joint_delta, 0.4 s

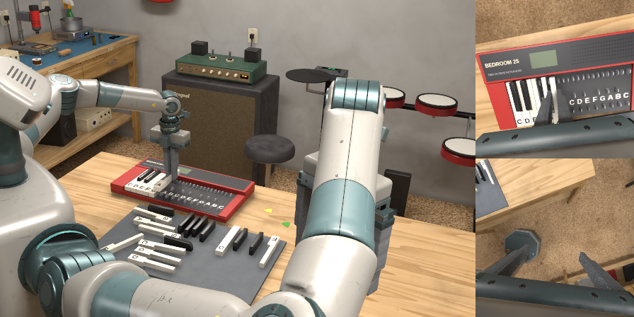R joints 165 72 -128 110 -58 115 -142, 387 -479 1273, 0 0 -100, 0 -100 0, 128. L joints 100 51 -114 72 -79 76 45, 687 475 928, 0 0 -100, 44 -90 0, 11. Torso joints 709. Base. Camera -162 -900 1776, 57 69 -44, 78 -63 2

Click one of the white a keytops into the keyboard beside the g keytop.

L498499500501498497502489 B500500500
